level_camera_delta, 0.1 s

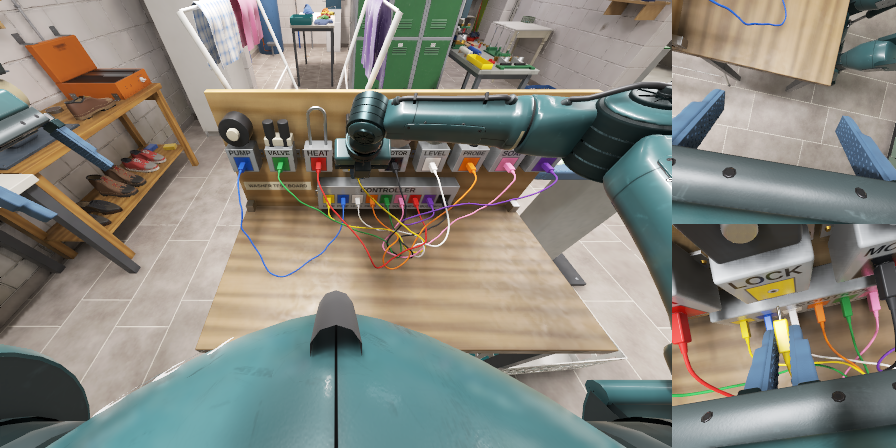R 55 337 464, 1 86 50, 100 -1 -1, 12. L -402 220 273, 44 90 0, 0 0 -100, 110. Base. Head 0 49. Camera 544, 0 75 66, 100 0 0

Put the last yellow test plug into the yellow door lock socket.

R500501502500500500488 L500500500 B500500500
